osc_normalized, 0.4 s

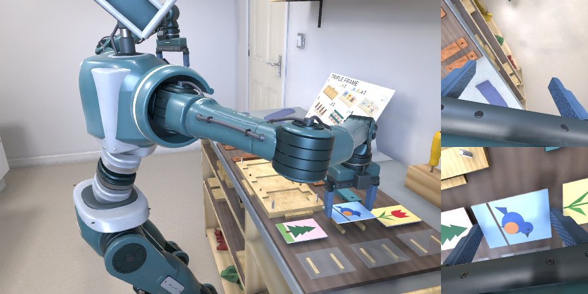R 402 -433 62, 0 0 -100, 94 -34 0, 101. L 301 331 326, 0 -1 -100, -47 88 -1, 110. Base. Camera -243 -872 515, 49 79 -36, 84 -54 -2

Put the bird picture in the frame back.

[0.039, 0.487, 0.120, 0.011, 0.014, -0.001, -0.65, 0.000, 0.000, 0.000, 0.000, 0.000, 0.000, -1.00, 0.000, 0.000, 0.000]
